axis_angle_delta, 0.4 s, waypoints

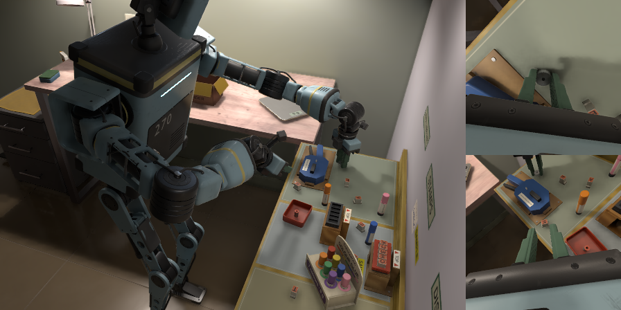R 460 63 1001, 36 67 -65, 88 -48 -2, 23. L 605 334 876, 1 0 -100, 69 -72 0, 23. Base. Camera 707 -897 1770, -33 73 -59, 91 41 0

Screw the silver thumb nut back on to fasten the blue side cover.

left position: -0.6 -0.4 4.6; rotation: 0.00 -0.02 -1.00 3.9; gripper: 1.4
base: 0.0 0.0 0.0
